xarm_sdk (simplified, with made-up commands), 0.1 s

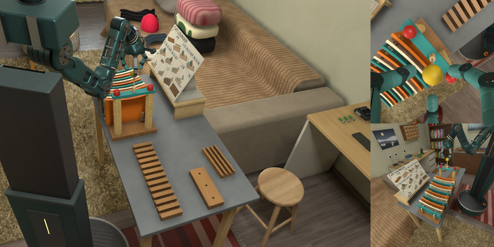R 512 -161 1174, 0 0 -100, -76 65 0, 54, tips 0 -35 152, 31 18 153, -31 18 153. Base. Camera -763 -452 2014, 75 1 -66, 11 -99 11
arm.set_servo_cartesian([512.2, -161.0, 1174.1, -179.9, -0.1, -130.8])
arm.set_gripper_position(312)
arm.move_thumb(0.0, -35.3, 152.3)
arm.move_index(30.7, 17.7, 152.8)
arm.move_middle(-30.8, 17.8, 152.9)
base.move(0.0, 0.0, 0.0)

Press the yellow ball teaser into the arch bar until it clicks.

arm.set_servo_cartesian([511.6, -160.3, 1158.2, -179.7, -0.3, -130.8])
arm.set_gripper_position(313)
arm.move_index(30.9, 17.7, 152.8)
arm.move_middle(-31.0, 17.7, 152.9)
base.move(0.2, 0.0, 0.0)
